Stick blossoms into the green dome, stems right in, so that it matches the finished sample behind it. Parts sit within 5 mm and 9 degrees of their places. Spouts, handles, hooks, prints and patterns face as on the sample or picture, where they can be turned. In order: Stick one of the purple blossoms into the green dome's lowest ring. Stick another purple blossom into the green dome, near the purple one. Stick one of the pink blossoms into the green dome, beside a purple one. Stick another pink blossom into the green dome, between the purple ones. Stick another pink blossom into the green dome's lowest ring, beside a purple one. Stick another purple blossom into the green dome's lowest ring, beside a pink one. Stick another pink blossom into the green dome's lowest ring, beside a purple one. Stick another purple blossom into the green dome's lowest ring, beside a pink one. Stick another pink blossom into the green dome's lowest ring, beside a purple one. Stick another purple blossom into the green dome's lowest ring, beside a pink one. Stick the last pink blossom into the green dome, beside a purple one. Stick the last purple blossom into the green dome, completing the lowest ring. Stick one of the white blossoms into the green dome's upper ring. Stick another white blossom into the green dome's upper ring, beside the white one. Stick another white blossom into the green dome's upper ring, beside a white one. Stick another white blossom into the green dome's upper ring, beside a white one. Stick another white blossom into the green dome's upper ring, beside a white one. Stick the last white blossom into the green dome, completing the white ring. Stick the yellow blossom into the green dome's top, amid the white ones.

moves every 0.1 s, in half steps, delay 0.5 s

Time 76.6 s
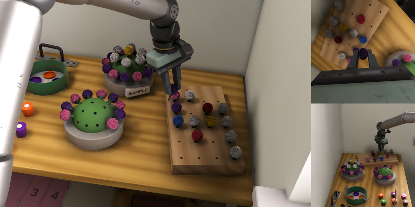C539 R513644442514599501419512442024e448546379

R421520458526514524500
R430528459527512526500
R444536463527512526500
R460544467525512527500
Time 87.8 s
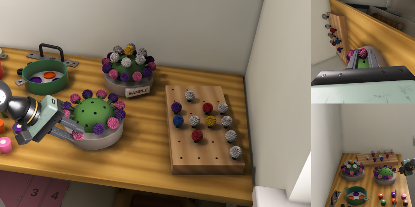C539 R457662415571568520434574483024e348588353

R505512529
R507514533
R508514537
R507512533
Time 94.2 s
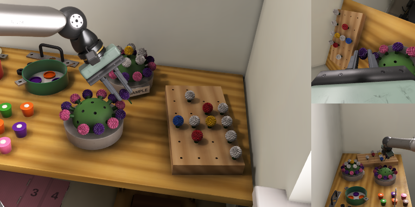C539 R481644434557581490421551465023e376577387

R429530481533514493500
R437538488533514493500
R448546493531514494500
R460552498531514494500
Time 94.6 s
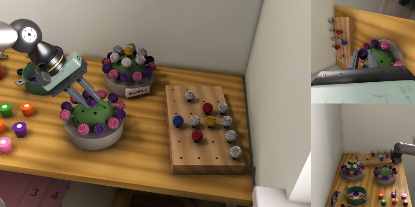C539 R461645426563577501423563489023e356584367

R473552497526510497500
R484544496518506499500
R494526497
R497510499
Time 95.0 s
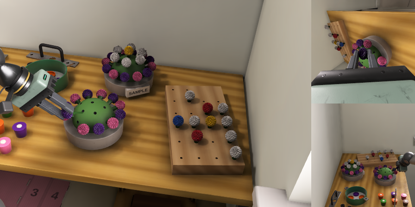C539 R447653423569572513427567514023e344599351

R498502501500500500500
hold
hold
R504502507
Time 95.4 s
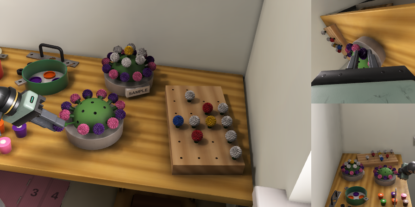C539 R443662422571568518430566527023e341609346

R508508514
R514512520
R519512521
R521512525
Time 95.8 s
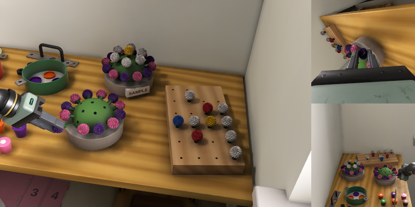C539 R443662422571568518430566527023e340609346

R524514525
R523512524
R518510520
hold
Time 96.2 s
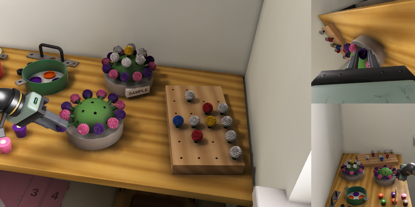C539 R446664426571568518430566527023e342610351

R506504506
hold
hold
R501502502500500500511
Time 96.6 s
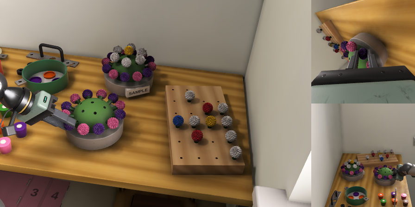C539 R449666430571568518430566527024e344610358

R500500500
R497496499
R494490497
R481474495
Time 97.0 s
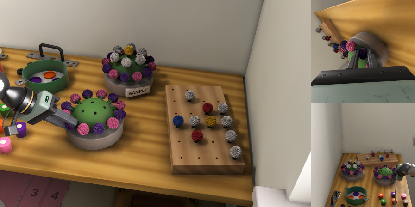C539 R450666430571568518430566527023e344610358

R473456493500498500504
R490450490496496500500
R516456491487494501500
R540464493478490501500
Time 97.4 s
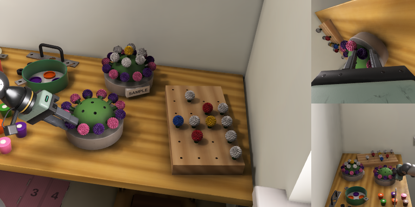C539 R449665430571568518430566527034e344610357

R557468495470484501500
R574476497469482502500
R587486499469482502500
R596494498469482502500
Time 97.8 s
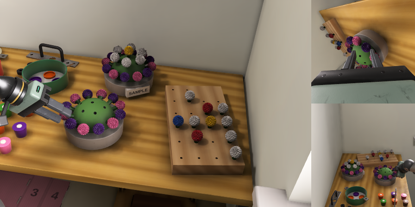C539 R447656428570569517429567522038e344604354

R601500499470482504500
R605504502471480505500
R607506501469480506500
R607508501469480506500
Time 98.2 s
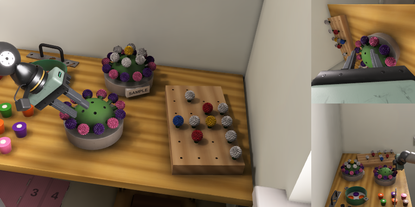C539 R463650427567573509426568497038e354589367

R607510501471480505500
R607510501472480507500
R607512501472480507500
R606512499472480507500
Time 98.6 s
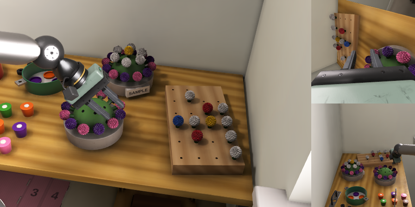C539 R486651427564577501426561470038e374577384

R606514499473480509500
R606514499471480510500
R606516499471480510500e605522534
R598516499474478510500e601526527
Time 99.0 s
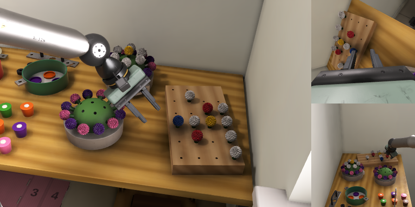C539 R510653428560580492430548447038e398573398

R594514499475478512500
R585514500475480512500
R574514501475480512500
R558510501480484509500
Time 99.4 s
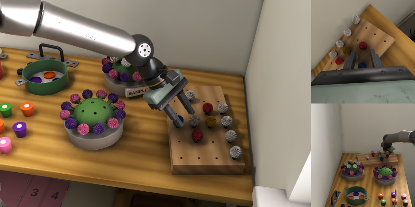C539 R533657427556581483437528428038e422576407

R542506501487488505500
R522504499
R506500499498498501500
hold
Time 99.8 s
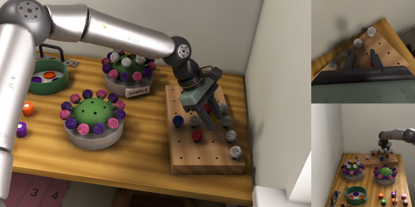C539 R553660427551582475448507415038e443582410

hold
R506522499
R513542495
R512544493
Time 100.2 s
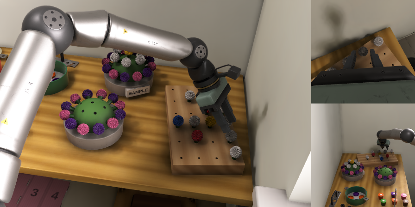C539 R558661427550582473453500412038e449584410

R509532495
R503518498
R502508499500500500482
R502504499
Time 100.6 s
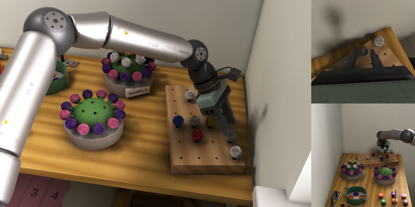C539 R560665427550582473453500412038e451587411

hold
R500500500
R500492500
R500476500
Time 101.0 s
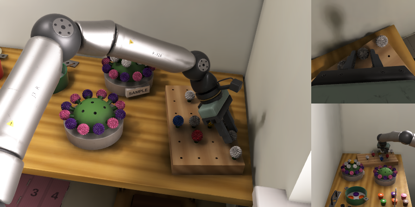C539 R561670426550582473453500412037e452589412

R500458500
R500446500500500500496
R496442500
R478446501502500499500
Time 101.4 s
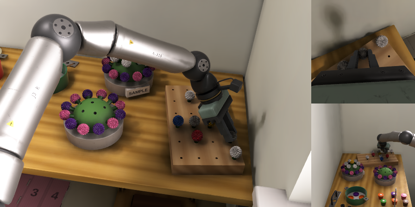C539 R561669426550582473453500412024e452589412

R458452503504502495500
R439460503507504492500
R424466504510504490500
R411472505512502489500
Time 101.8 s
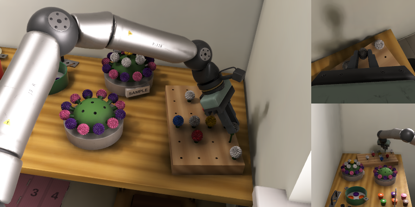C539 R561659426550582473453500412024e451583409

R403476503512502489500
R398480503510504490500e390484478
R395484503511504491500e390492473
R394488504511504491500e392496468
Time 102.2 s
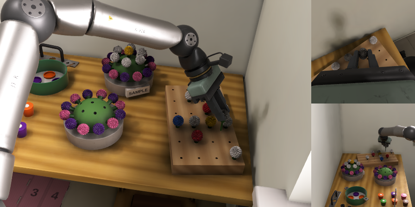C539 R548649427555580477451508413024e436575407

R394490504513504490500
R394492504512502489500
R394492501510502490500
R393496499511504491500
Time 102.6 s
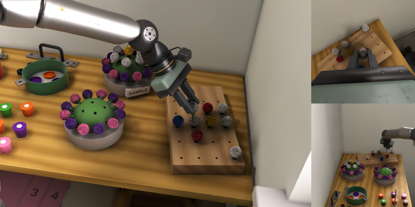C539 R526645428561578483451520415024e412570401

R394498501513504490500
R393500502513502490500
R393502502513502490500
R397506502511502491500
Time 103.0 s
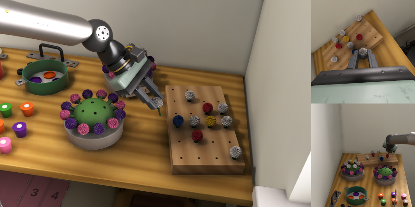C539 R502643428566574489451532418024e388571391

R401508504511502491500
R408512504513504490500
R417514508513502490500
R434518510509500492500
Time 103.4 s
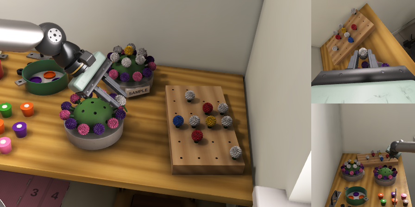C539 R478643428572570495453543423024e367578377

R452518509507502496500
R473512506
hold
hold
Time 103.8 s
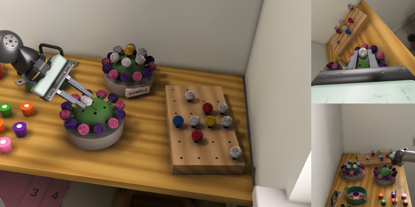C539 R457645429577564500455554429024e352590364

hold
R503508505
R505518509
R509522511
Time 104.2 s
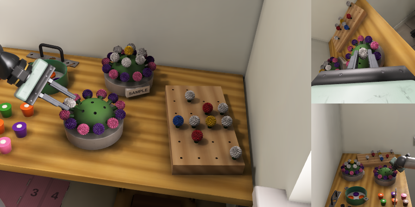C539 R451647431578563501455557431024e349595360

R511526512
R513532515
R514532517
R513528515
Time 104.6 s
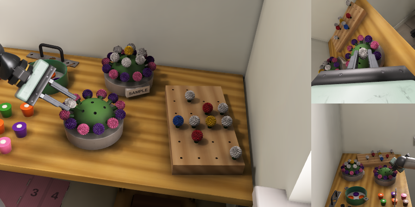C539 R451649432578563501455557431024e349596362

R511524512
hold
hold
hold
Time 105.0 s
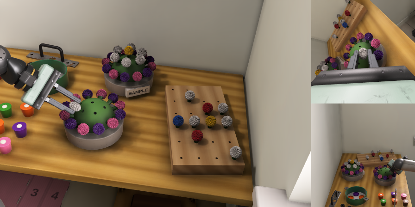C539 R454654434578562501456557431024e350599366

hold
R501506502501498502514
R500504500
R499498498
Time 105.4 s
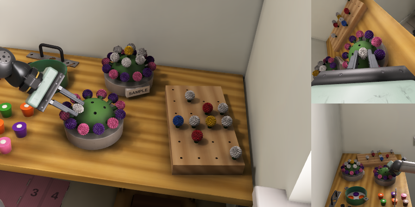C539 R455656436578562501456557431024e351600368

R493488500
R479474500
R471460498498500501500
R489458488497500502500
R520466482495500503500
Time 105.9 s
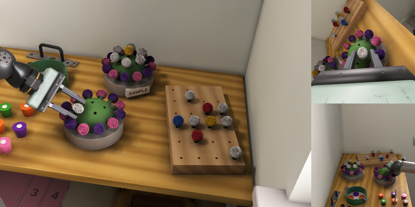C539 R455657436578563502456557431038e351600368

R550474478490500503500
R568482477487500505500
R585492479485498506500
R596500479486498508500
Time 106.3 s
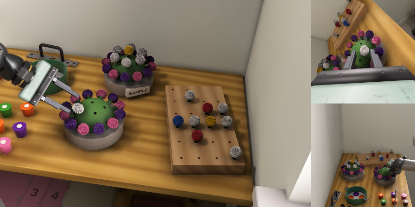C539 R451649435577563502456556430038e350596364

R604506480486500508500
R606508480486498508500
R605512481486498508500
R605516481486498508500
